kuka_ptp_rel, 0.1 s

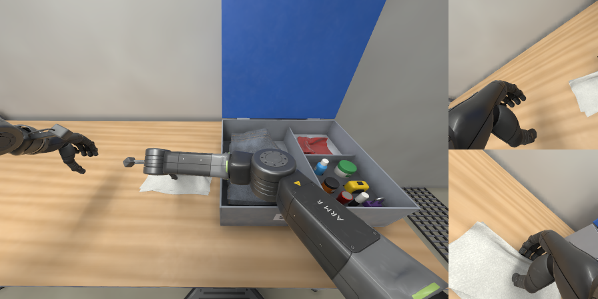R joints 83 -17 -93 64 40 -81 87, 518 203 26, 5 0 -100, 100 -1 5, 40, tips 15 19 125, 21 74 125, 4 74 125, -13 75 122, -28 77 109. L joints 107 89 -91 114 72 -69 38, 449 445 167, 0 0 -100, -99 -17 0, 59, tips 15 -10 124, 21 -84 125, 4 -84 126, -12 -85 122, -28 -87 109. Torso joints 236. Base. Head 0 38. Camera 125 4 528, 73 0 -69, 0 -100 0

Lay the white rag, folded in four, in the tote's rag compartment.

R: PTP_REL {A1 -0.16, A2 0.01, A3 -0.10, A4 0.09, A5 -0.14, A6 0.00, A7 0.15}
R: GRIP(40.2)
L: GRIP(59.6)
